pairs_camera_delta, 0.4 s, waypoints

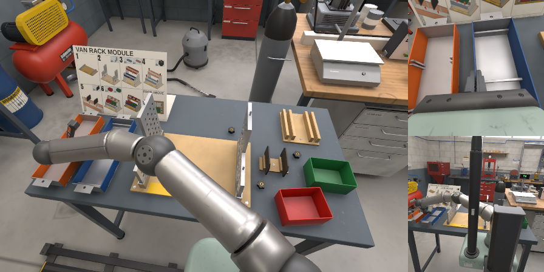R -440 40 815, 9 -4 99, 99 11 -9, 2. Base. Camera 681, 0 -63 -78

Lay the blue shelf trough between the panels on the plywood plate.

position x=+0 y=-12 z=-14 grip=-2 | base forward=+0 left=+0 turn_left=+0.0
